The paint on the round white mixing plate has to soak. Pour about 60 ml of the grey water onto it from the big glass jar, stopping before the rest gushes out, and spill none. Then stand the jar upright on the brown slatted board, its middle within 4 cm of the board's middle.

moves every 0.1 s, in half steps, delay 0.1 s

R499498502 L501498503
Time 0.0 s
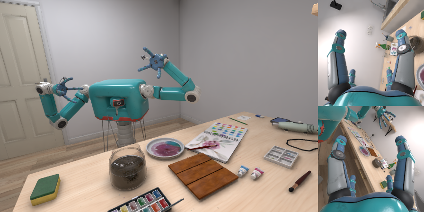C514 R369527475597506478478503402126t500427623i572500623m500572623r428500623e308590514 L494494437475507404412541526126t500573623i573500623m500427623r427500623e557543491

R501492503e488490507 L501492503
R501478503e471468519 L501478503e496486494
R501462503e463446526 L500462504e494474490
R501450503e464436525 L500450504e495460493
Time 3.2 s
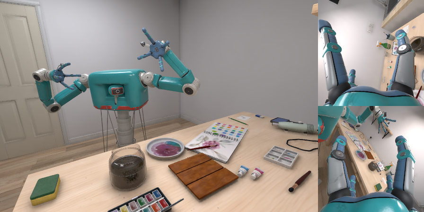C514 R369506475597506478478503403126t500427623i572500623m500572623r428500623e294560525 L498484423478516404410535526126t500573623i594500611m500427623r406500611e553532487

L506570436515492505500i502500498r498500498
L500572440515492505500
L496574445515494505500
L491578449515494505500i502500498r498500498
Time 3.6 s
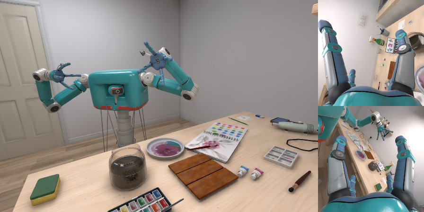C514 R369506475597506478478503403126t500427623i572500623m500572623r428500623e294560525 L498501410482526405407528525126t500573623i593500611m500427623r407500611e550539486

L488580452517492506500
L482580455517492506500
L477580460517492506500i502500498r498500498e478524485
L472582466519492507500e476522481
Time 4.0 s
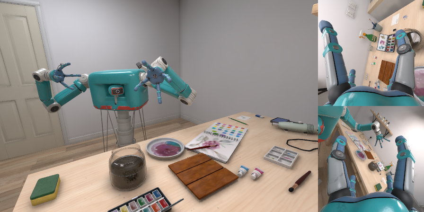C514 R369506475597506478478503403126t500427623i572500623m500572623r428500623e294560525 L495520399486538408405520522126t500573623i592500612m500427623r408500612e545545482

L467582471519492507500i502500498r498500498
L461582475522492506500i504500496r498500498
L456580481522492506500r498500498
L451574487522490509500
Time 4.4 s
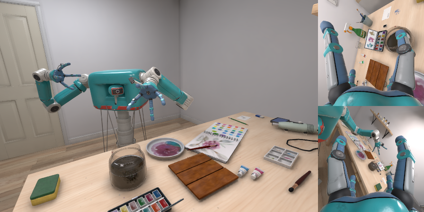C514 R369506475597506478478503403126t500427623i572500623m500572623r428500623e294560525 L487539393490551415402511519126t500573623i592500612m500427623r409500613e537552477

L445570493522490509500
L447558499521490508500
L454542502519492507500r496500497e462510477
L466526506513494504500
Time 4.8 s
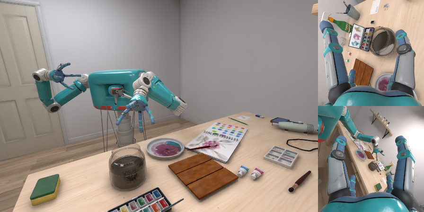C514 R369506475597506478478503403126t500427623i572500623m500572623r428500623e294560525 L476553392492564424401502512126t500573623i592500612m500427623r410500614e527557471

L478512505508496502500
L489504504r497500497
L496500503502500501500r497500497
Lr497500497
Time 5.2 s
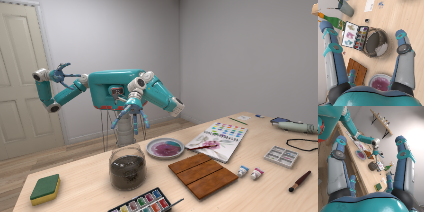C514 R369506475597506478478503403126t500427623i572500623m500572623r428500623e294560525 L473556393493567426401501511126t500573623i592500612m500427623r407500611e524557469

Lr498500498
hold
hold
Lr498500498
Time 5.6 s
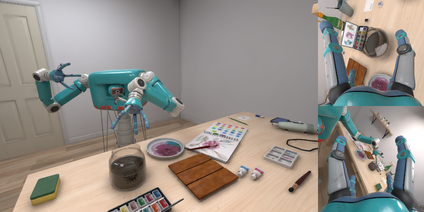C514 R369506475597506478478503403126t500427623i572500623m500572623r428500623e294560525 L473556392492567427401500511126t500573623i592500612m500427623r408500612e524557469

L501494503r496500496
hold
hold
hold
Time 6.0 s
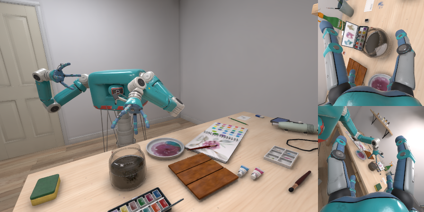C514 R369506475597506478478503403126t500427623i572500623m500572623r428500623e294560525 L473555393492567426401501511126t500573623i592500612m500427623r408500612e524557469

L501504494t500495500m500505500
L500514482
L500530469t500497501m500505502
L498540459t500486503i502500498m500521504r498500498
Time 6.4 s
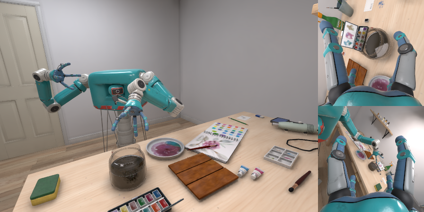C514 R369506475597506478478503403126t500427623i572500623m500572623r428500623e294560525 L473559388493567427401500511123t500568623i592500612m500432624r408500612e523558469

L496544454t500496501i504500497m500507502r496500496
L496542454t500488502i502500498m500519502r498500498
L496536462t500507498i505500496m500490497r495500496
L498526472t500507498i503500497r496500497
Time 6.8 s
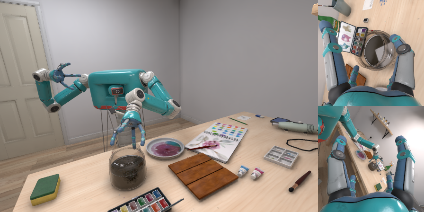C514 R369506475597506478478503403126t500427623i572500623m500572623r428500623e294560525 L472569378493568427401500510101t500559626i592500612m500445626r409500613e518560468

L497520479i502500498m500486496
L498516481i503500497m500493498r497500497
L498508486i502500498m500497499
L499502493i504500496
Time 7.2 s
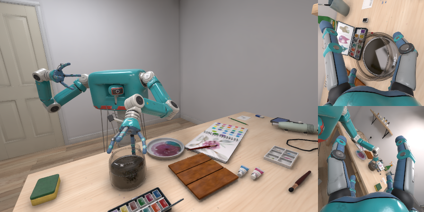C514 R369506475597506478478503403126t500427623i572500623m500572623r428500623e294560525 L472573374492567427401500510122t500567624i592500612m500432623r405500609e516561467

L501500498i502500498
Li504500496
hold
Lt500496500m500504500
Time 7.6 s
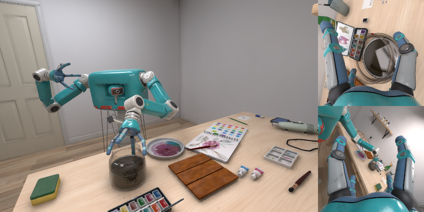C514 R369506475597506478478503403126t500427623i572500623m500572623r428500623e294560525 L472574373492567427401500510122t500568623i592500612m500432623r404500608e515561467

Lt500495500m500505500
hold
Lt500497500m500504500
Lm500504500
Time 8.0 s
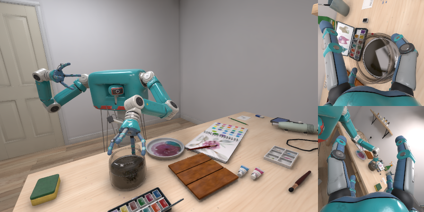C514 R369506475597506478478503403126t500427623i572500623m500572623r428500623e294560525 L472574373492567427401500510111t500562623i592500612m500437623r404500608e515561467

Lt500498500m500504500
Lt500498500m500504500
Lt500497500m500501500
Lt500497500m500499500
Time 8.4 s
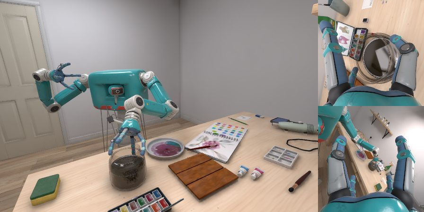C514 R369506475597506478478503403126t500427623i572500623m500572623r428500623e294560525 L472574373492567426401500510106t500560624i592500612m500440623r404500608e515561467

Lt500497500
Lt500497500
Lt500497500
hold
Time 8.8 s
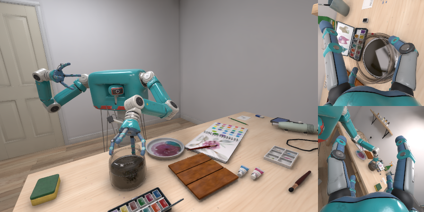C514 R369506475597506478478503403126t500427623i572500623m500572623r428500623e294560525 L472574373492567426401500510104t500556623i592500612m500439623r404500608e515561467

Lt500498500
Lt500498500
Lt500501500
Lt500489500i503500498m500521501r502500502
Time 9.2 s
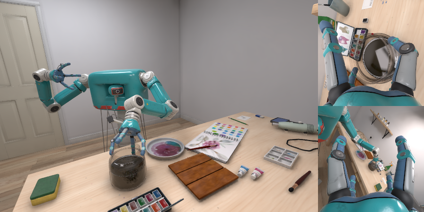C514 R369506475597506478478503403126t500427623i572500623m500572623r428500623e294560525 L472574373492567426401500510103t500556623i592500612m500439623r404500608e515561467

Lt500474498i501500500m500542496r505500504
Lt500464493i497500502m500555487
Lt500464493i494500505r505500504
Lt500463492i494500504m500553486r505500504
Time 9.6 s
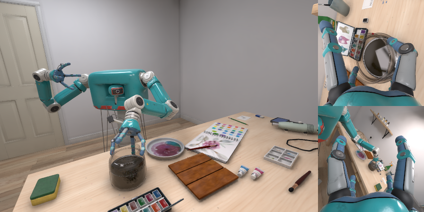C514 R369506475597506478478503403126t500427623i572500623m500572623r428500623e294560525 L472573373492567426401500510097t500553624i589500615m500443624r408500612e515561467

L499498502t500464492i497500502r505500504
Li498500501r505500504
Li496500503r505500504
L499494502
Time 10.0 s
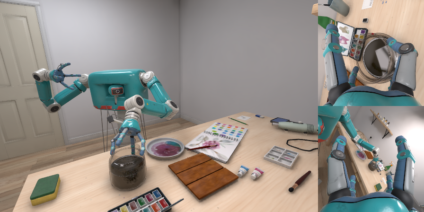C514 R369506475597506478478503403126t500427623i572500623m500572623r428500623e294560525 L472573373492568427401500511097t500553623i585500617m500443624r408500613e515561467

L499490502
L499482502i500500499r505500504e504490495
L499472502
L499462502
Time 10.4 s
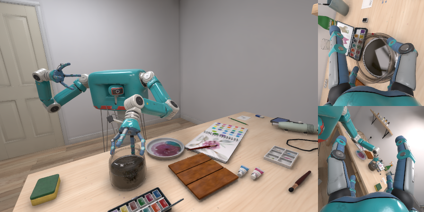C514 R369506475597506478478503403126t500427623i572500623m500572623r428500623e294560525 L472573373492569428401500511097t500553623i582500619m500443624r409500613e516559466

L499454502r506500504
L500456504
L502468505
Lr506500504
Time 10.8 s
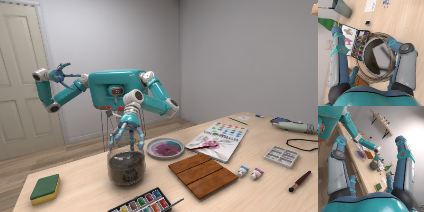C514 R369506475597506478478503403126t500427623i572500623m500572623r428500623e294560525 L471567373492568427401500510097t500553623i580500620m500443624r411500614e516557465

hold
hold
hold
L500488504
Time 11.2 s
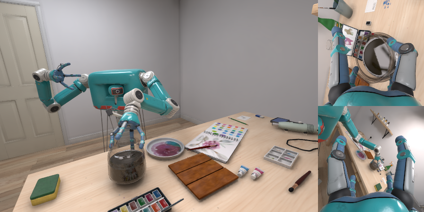C514 R369506475597506478478503403126t500427623i572500623m500572623r428500623e294560525 L472567373492568427401500510097t500553623i580500620m500443624r411500614e516557465

L497486505
hold
hold
hold
